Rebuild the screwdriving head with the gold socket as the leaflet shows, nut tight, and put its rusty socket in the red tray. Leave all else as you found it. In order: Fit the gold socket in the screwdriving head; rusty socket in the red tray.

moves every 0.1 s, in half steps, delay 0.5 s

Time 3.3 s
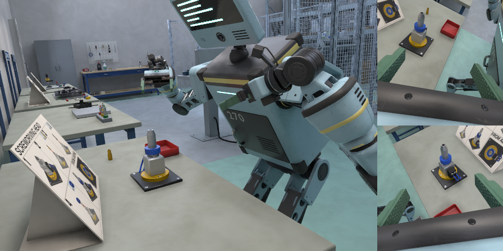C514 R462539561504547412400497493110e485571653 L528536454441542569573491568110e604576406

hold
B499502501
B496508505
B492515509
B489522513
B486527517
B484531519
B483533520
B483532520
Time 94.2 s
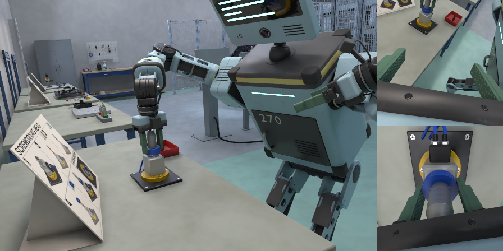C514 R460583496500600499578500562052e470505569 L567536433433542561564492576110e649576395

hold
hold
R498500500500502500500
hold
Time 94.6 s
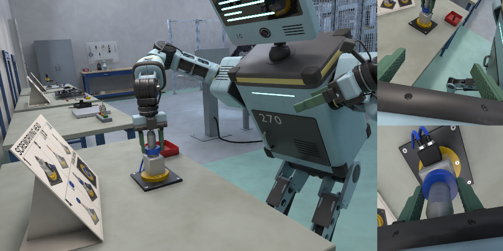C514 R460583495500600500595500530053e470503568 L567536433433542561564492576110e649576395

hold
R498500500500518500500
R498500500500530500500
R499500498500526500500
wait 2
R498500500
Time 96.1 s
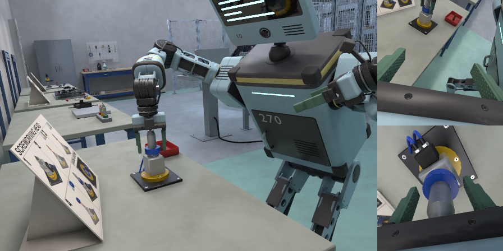C514 R460583495500600500599500514079e471502567 L567536433433542561564491576110e649576395

R500418500500500500530e513476514
R502410500498498501500e518470517
R503414503496494507500e522468520
R509430506492490515500e521474532
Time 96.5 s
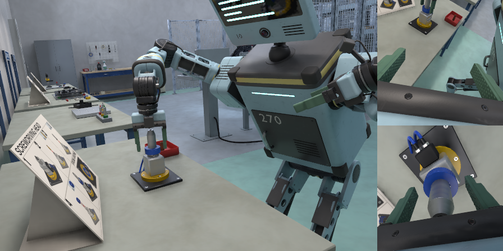C514 R460580495500600500599500514080e471501567 L567536433433542561564491576110e649576395

R512448509488486522500
R512458509485482525500
R512460509485482525500
R512460509485482525500
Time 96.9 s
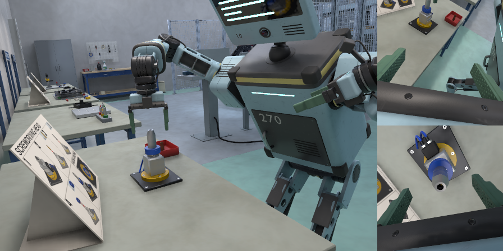C514 R460563495499600498599501515108e474496571 L567536433433542561564491576110e649576395

R512462509484484525500
R510466509486486521500
R509474506490488516500
R503486503
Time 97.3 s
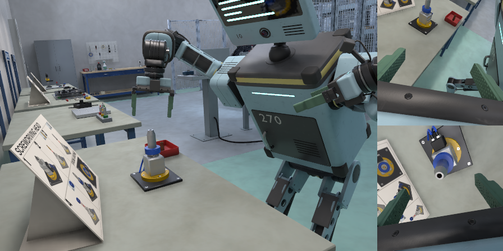C514 R463551497483598488595519525110e479491579 L567536433433542561564491576110e649576395

R502496500500498502500
R500500500
hold
hold
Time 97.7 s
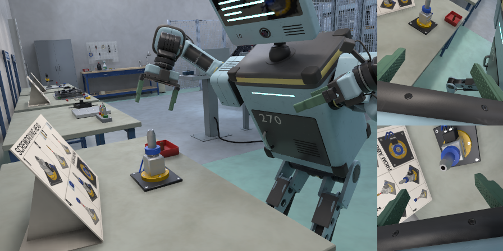C514 R465543499469592475587538532110e483490589 L567536433433542561564492576110e649576395

hold
hold
hold
hold
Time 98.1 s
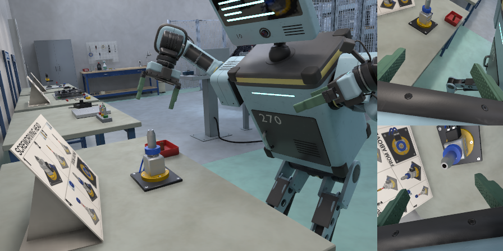C514 R465542500467591474585540533110e484490591 L567536433433542561564491576110e649576395

hold
hold
hold
hold
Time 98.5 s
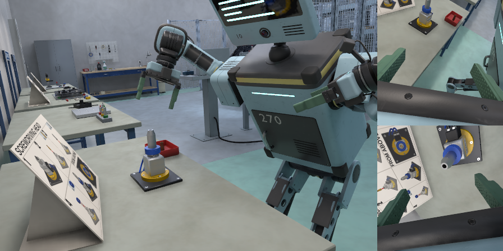C514 R465542500467591474585540533110e484490591 L567536433433542561564491576110e649576395

hold
hold
hold
hold
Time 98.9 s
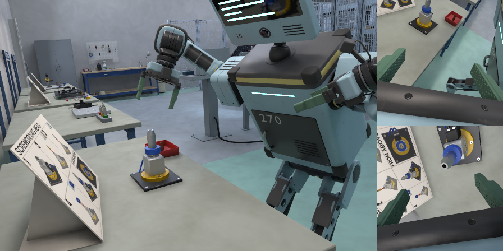C514 R465543500467591474585540533110e484490591 L567536433433542561564491576110e649576395

done
